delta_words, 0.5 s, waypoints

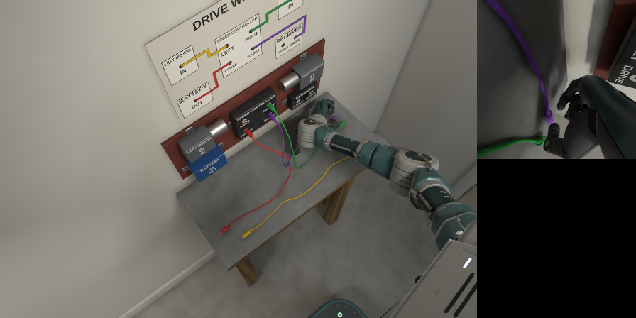R 207 1096 704, 76 60 24, -36 8 93, 11, tips 17 28 106, 18 66 107, 7 43 74, -10 40 66, -21 39 59. Base. Camera 1112, -10 89 45, 99 12 0

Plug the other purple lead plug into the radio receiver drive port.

R right 1 down 13 away 2 tipaway 0 open 1t500499500i499500500m500500500r500500499l500500500 B500499500
